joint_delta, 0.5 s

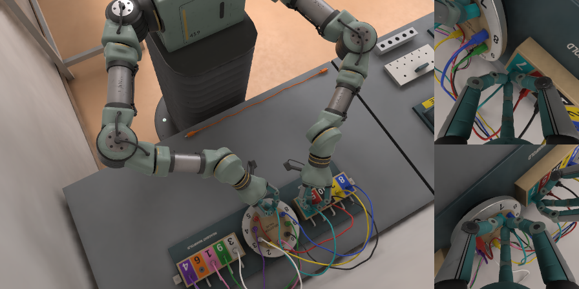R joints 89 32 -108 95 56 -42 71, 662 -75 899, 63 38 -68, 58 35 73, 7, tips 0 -16 147, 9 2 144, -9 2 143. L joints 87 21 -105 77 70 -41 56, 717 31 899, 62 -37 -70, -61 35 -72, 7, tips 0 16 146, 9 -1 143, -9 -2 143. Torso joints 343. Base. Camera 716 -299 1868, -30 17 -94, 48 88 0

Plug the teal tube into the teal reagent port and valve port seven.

R501500500500501499500512t500501500i507509504m493509505 L501500500498500501498512t500499500i507490505m493491505 B500500500
